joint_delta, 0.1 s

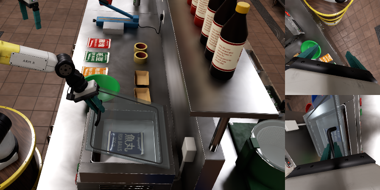R joints 56 -14 26 120 -13 40 -68, 445 -417 342, 35 -34 -87, -61 62 -49, 14. L joints -12 7 -2 73 -9 102 9, 495 155 503, 0 0 -100, 0 100 0, 110. Camera -106 -1097 1224, 57 47 -67, 69 -72 8

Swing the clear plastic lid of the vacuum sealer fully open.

R494529498391491571484486 L500501500499500500500500
